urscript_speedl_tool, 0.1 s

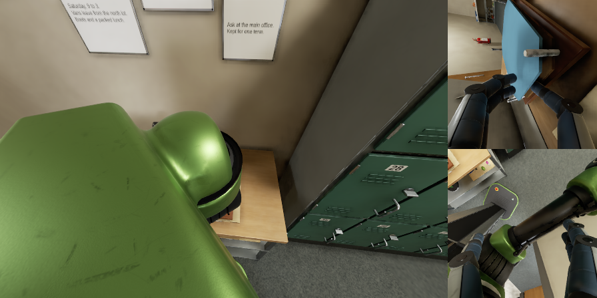R 286 200 -222, 1 100 0, 87 -1 -49, 126, tips 0 -75 146, 12 74 147, -12 74 147. L -510 697 607, -81 47 -35, 46 88 14, 23, tips 0 22 145, 12 -18 146, -12 -18 146. Base. Head 66 46. Camera 1555, 0 72 69, 100 0 0

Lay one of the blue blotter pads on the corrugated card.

speedl(in_tool([0.000, 0.000, 0.000, 0.00, 0.00, 0.00]), a=5) # right
rq_move(0) # right
set_thumb([0.000, 0.000, 0.000]) # right
set_index([0.000, 0.000, 0.000]) # right
set_middle([0.000, 0.000, 0.000]) # right
speedl(in_tool([-0.028, -0.009, -0.059, 0.00, 0.00, 0.00]), a=5) # left
rq_move(176) # left
set_thumb([0.000, 0.000, 0.000]) # left
set_index([0.000, 0.000, 0.000]) # left
set_middle([0.000, 0.000, 0.000]) # left
set_base([0.000, 0.000, 0.00])
set_head([0.00, 0.00])
